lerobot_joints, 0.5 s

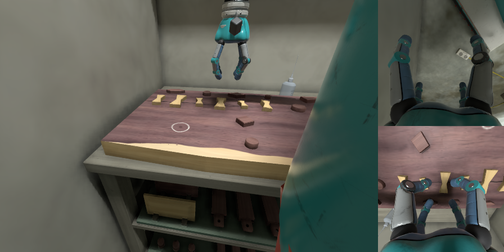R joints 33 111 -42 120 104 -73 42, 320 -490 947, -1 0 -100, 95 -30 -1, 52, tips 0 -33 123, 33 0 123, 0 33 123, -32 0 123. L joints -12 33 -55 58 -162 24 -49, 44 375 378, 0 0 -100, 0 -100 0, 126, tips 0 73 123, 73 0 123, 0 -73 123, -73 0 123. Torso joints 420. Base. Head -52 30. Camera 132 -71 1036, 53 -68 -50, -79 -61 0
{"right_j1.pos": 33.4, "right_j2.pos": 110.9, "right_j3.pos": -42.0, "right_j4.pos": 119.6, "right_j5.pos": 103.7, "right_j6.pos": -72.6, "right_j7.pos": 41.9, "right_grip.pos": 41, "right_thumb_x.pos": 0.0, "right_thumb_y.pos": -32.6, "right_thumb_z.pos": 123.4, "right_index_x.pos": 32.8, "right_index_y.pos": 0.0, "right_index_z.pos": 123.2, "right_middle_x.pos": 0.0, "right_middle_y.pos": 32.8, "right_middle_z.pos": 123.1, "right_ring_x.pos": -32.3, "right_ring_y.pos": 0.0, "right_ring_z.pos": 123.3, "left_j1.pos": -11.7, "left_j2.pos": 32.5, "left_j3.pos": -54.7, "left_j4.pos": 57.8, "left_j5.pos": -162.4, "left_j6.pos": 24.2, "left_j7.pos": -49.0, "left_grip.pos": 100, "left_thumb_x.pos": 0.0, "left_thumb_y.pos": 72.7, "left_thumb_z.pos": 123.1, "left_index_x.pos": 72.8, "left_index_y.pos": 0.0, "left_index_z.pos": 123.1, "left_middle_x.pos": 0.0, "left_middle_y.pos": -72.8, "left_middle_z.pos": 123.1, "left_ring_x.pos": -72.8, "left_ring_y.pos": 0.0, "left_ring_z.pos": 123.1, "t1.pos": 419.6, "forward.pos": 0.0, "left.pos": 0.0, "turn_left.pos": 0.0, "pan.pos": -52.1, "tilt.pos": 30.2}

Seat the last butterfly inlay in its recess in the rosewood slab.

{"right_j1.pos": 25.1, "right_j2.pos": 128.3, "right_j3.pos": -61.6, "right_j4.pos": 122.1, "right_j5.pos": 111.3, "right_j6.pos": -46.7, "right_j7.pos": 24.1, "right_grip.pos": 42, "right_thumb_x.pos": 0.0, "right_thumb_y.pos": -32.8, "right_thumb_z.pos": 123.4, "right_index_x.pos": 32.9, "right_index_y.pos": 0.0, "right_index_z.pos": 123.1, "right_middle_x.pos": 0.0, "right_middle_y.pos": 33.0, "right_middle_z.pos": 122.9, "right_ring_x.pos": -32.3, "right_ring_y.pos": 0.0, "right_ring_z.pos": 123.3, "left_j1.pos": -11.7, "left_j2.pos": 32.5, "left_j3.pos": -54.7, "left_j4.pos": 57.8, "left_j5.pos": -162.4, "left_j6.pos": 24.2, "left_j7.pos": -49.0, "left_grip.pos": 100, "left_thumb_x.pos": 0.0, "left_thumb_y.pos": 72.7, "left_thumb_z.pos": 123.1, "left_index_x.pos": 72.8, "left_index_y.pos": 0.0, "left_index_z.pos": 123.1, "left_middle_x.pos": 0.0, "left_middle_y.pos": -72.8, "left_middle_z.pos": 123.1, "left_ring_x.pos": -72.8, "left_ring_y.pos": 0.0, "left_ring_z.pos": 123.1, "t1.pos": 419.6, "forward.pos": 0.1, "left.pos": -0.1, "turn_left.pos": 0.0, "pan.pos": -52.0, "tilt.pos": 30.2}
